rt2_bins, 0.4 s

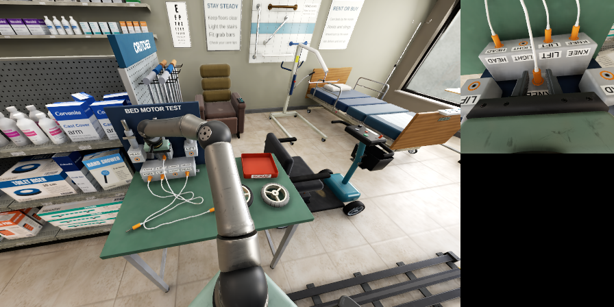R 705 -114 162, 24 -17 -96, 58 81 0, 33. Base. Camera -7 89 705, 55 -55 -62, -71 -71 0

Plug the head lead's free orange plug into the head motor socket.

0 102 132 145 128 129 119 178 128 128 128
